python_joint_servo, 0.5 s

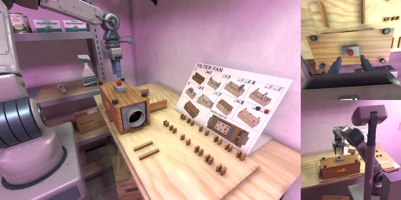R joints 85 -28 97 108 29 71 5, 423 217 249, 0 0 -100, -4 -100 0, 60. Torso joints 591. Base. Camera 210 -458 416, 46 78 -42, 85 -53 -4
arm.servo_j([1.486, -0.485, 1.696, 1.882, 0.509, 1.236, 0.089])
arm.gripper.move(0.060)
torso.move(0.591)
base.move(0.000, 0.000, 0.000)

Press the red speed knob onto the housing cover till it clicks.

arm.servo_j([1.064, -0.414, 1.334, 1.862, 0.404, 1.398, 0.220])
